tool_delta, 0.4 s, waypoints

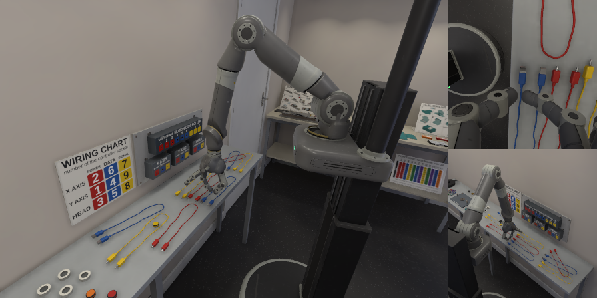R -19 621 925, 0 100 0, -89 0 45, 5, tips 0 -19 174, 30 121 160, 0 9 173, -30 122 159. Base. Camera 1523, 2 41 91, 100 -6 0

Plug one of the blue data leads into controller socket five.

R501501522500500500516t500496502i500503497m500512505r500502498 B500500499
